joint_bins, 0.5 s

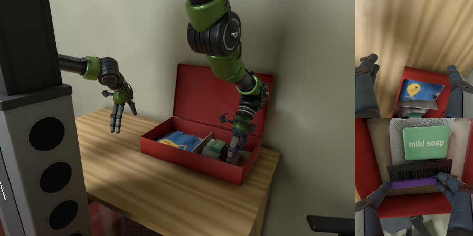R joints 4 22 38 -2 -100 -14, 465 -235 61, 0 13 -99, 99 14 2, 94, tips 0 -56 145, 12 55 146, -12 55 146. L joints -23 -29 103 -40 -45 -116, 318 180 122, 7 1 -100, 94 32 7, 126, tips 0 80 143, 12 -79 143, -12 -80 143. Torso joints 838. Base. Camera -294 -544 527, 74 56 -39, 61 -79 2

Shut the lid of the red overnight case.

128 125 136 128 123 128 211 128 123 128 128 132 128 128 131 128 128 128 128 128 128 128 254 128 128 128 128 128 128 128 128 128 128 128 128 128
